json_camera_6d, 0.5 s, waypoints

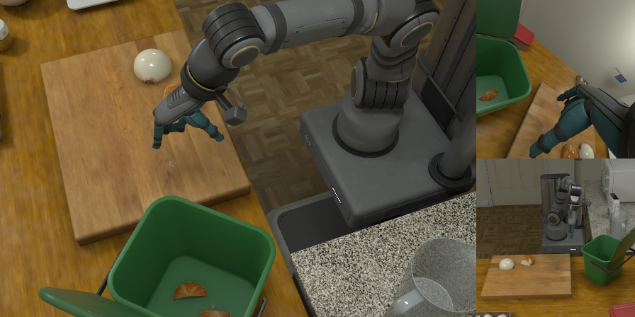R -79 -28 819, 16 54 83, -99 12 12, 61, tips 13 -11 103, 13 88 104, 5 37 62. Camera 1830, -1 -56 -83
{"arm": {"position": [-0.079, -0.028, 0.819], "rotation": [0.031, 0.834, -0.550, -0.986, 0.115, 0.119], "gripper": 0.061, "thumb": [0.013, -0.011, 0.103], "index": [0.013, 0.088, 0.104], "middle": [0.005, 0.037, 0.062]}}

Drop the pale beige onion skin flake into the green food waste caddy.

{"arm": {"position": [-0.079, -0.041, 0.825], "rotation": [-0.007, 0.842, -0.539, -0.991, 0.068, 0.119], "gripper": 0.061, "thumb": [0.013, -0.011, 0.103], "index": [0.013, 0.089, 0.104], "middle": [0.005, 0.037, 0.062]}}
